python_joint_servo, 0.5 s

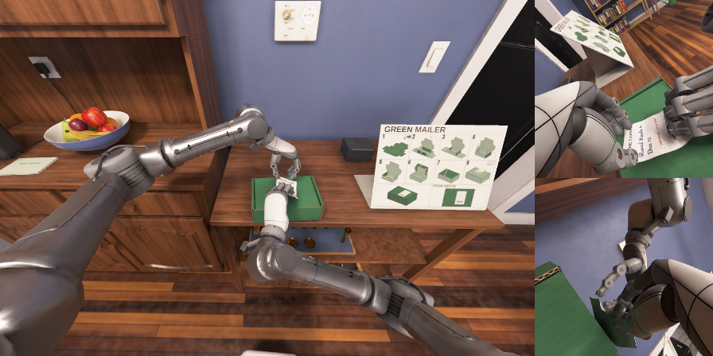R joints 33 18 -61 126 117 95 -138, 592 -18 905, 83 -37 -42, 50 16 85, 0, tips 18 47 133, 25 60 135, 7 57 135, -11 57 130. L joints 71 36 -56 96 88 -66 -11, 670 -17 919, -5 -1 -100, -17 98 0, 28, tips 15 -29 134, 25 -73 135, 6 -73 136, -11 -73 131. Torso joints 648. Base. Camera 166 6 1355, 74 5 -67, 7 -100 0
right.servo_j([0.572, 0.306, -1.067, 2.207, 2.044, 1.650, -2.415])
right.gripper.move(0.000)
right.move_thumb(0.018, 0.047, 0.133)
right.move_index(0.025, 0.060, 0.135)
right.move_middle(0.007, 0.057, 0.135)
right.move_ring(-0.011, 0.057, 0.130)
left.servo_j([1.236, 0.637, -0.971, 1.671, 1.541, -1.153, -0.199])
left.gripper.move(0.028)
left.move_thumb(0.015, -0.029, 0.134)
left.move_index(0.025, -0.073, 0.135)
left.move_middle(0.006, -0.073, 0.136)
left.move_ring(-0.011, -0.073, 0.131)
torso.move(0.648)
base.move(0.000, 0.000, 0.000)

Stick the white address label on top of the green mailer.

right.servo_j([0.570, 0.396, -1.061, 2.268, 2.144, 1.548, -2.372])
right.move_thumb(0.014, 0.054, 0.131)
right.move_index(0.024, 0.056, 0.133)
right.move_middle(0.006, 0.055, 0.134)
left.servo_j([1.236, 0.637, -0.971, 1.670, 1.542, -1.153, -0.200])
left.move_thumb(0.014, -0.029, 0.135)
left.move_index(0.025, -0.073, 0.136)
